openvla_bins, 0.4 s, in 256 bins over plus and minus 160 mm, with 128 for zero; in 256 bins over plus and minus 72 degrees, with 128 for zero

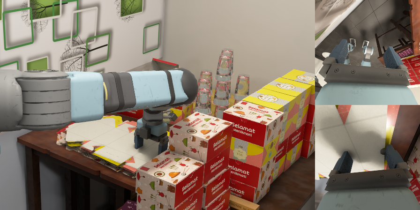R -24 150 1807, -7 92 40, 82 28 -51, 88. L -554 -25 1632, -5 92 38, 98 -3 18, 94. Camera 873, 5 -92 -38

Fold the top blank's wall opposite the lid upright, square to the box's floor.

128 124 127 128 128 128 239 128 128 128 128 128 128 255
